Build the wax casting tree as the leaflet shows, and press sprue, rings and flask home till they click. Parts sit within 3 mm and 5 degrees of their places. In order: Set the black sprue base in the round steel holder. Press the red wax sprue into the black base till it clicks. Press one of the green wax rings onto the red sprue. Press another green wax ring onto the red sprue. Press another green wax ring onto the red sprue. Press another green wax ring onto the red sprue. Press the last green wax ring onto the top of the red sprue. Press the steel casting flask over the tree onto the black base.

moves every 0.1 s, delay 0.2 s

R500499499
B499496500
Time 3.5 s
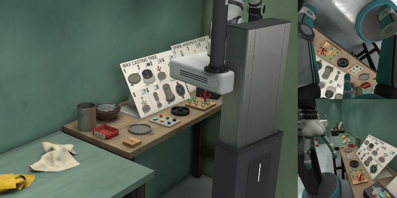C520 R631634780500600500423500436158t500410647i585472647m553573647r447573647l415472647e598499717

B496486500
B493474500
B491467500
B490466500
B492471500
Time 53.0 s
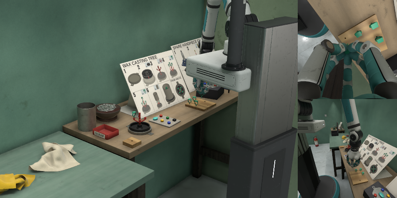C520 R569682794496600494552507585008t500487646i513498646m505510645r494510644l488497646e581526758

R462488470500478500500
R461489469499478501500
R461490470499478501500
R461492470500477500500m484470472r517471472
R461493469500477500500
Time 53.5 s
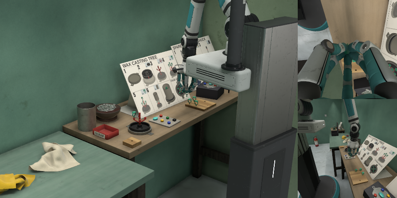C520 R549676779499600492517508598008t500487646i513497646m505510645r494510644l488497646e569520749

R461493469499478501500
R461493470499478501500
R461495470500478501500t500529477i461508464
R460495470500478501500m484470473r516471473l539509463
R461496470499477500500
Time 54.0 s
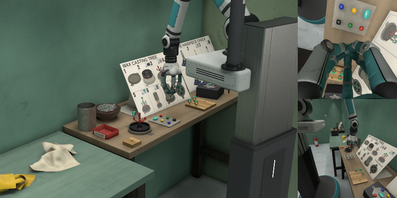C520 R525672761502600493470507595008t500487646i513497646m506509645r494510644l488497646e552517735

R461497470499478500500
R461499470500479501500
R462500470500480501500
R463503471500483501500i461508464m485470474r515471474l540508463
R466507474499487500500
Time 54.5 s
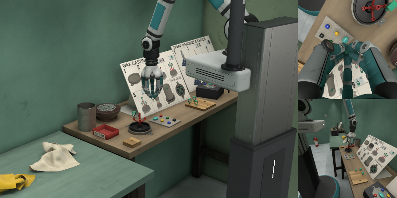C520 R503672744505600495434507575008t500487646i513497646m506509645r494510644l488497646e540519723

R475512480499491500500
R484515487500494501500
R493513493500497501500
R499509498t500530476i460508463m486471474r515472475
R501505500
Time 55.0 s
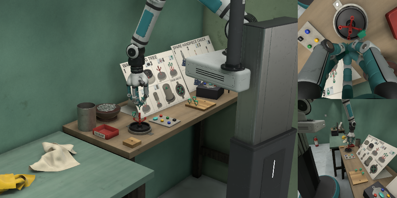C520 R490678734507600496423508563008t500487646i513497646m506509645r494509644l488497646e531526717

R501502500
Ri461507464m487471474r514472475
hold
hold
hold
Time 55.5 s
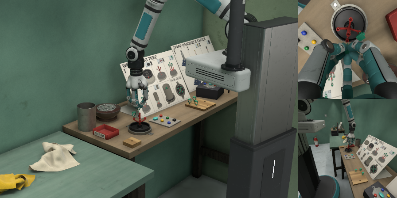C520 R490680734506600495423508563008t500487646i513497646m506509645r494509644l488497646e530527718

Rm488471475r514472476
R503499501
hold
hold
Rm488471476r513472477
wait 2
R501500500500499500500
R501502500
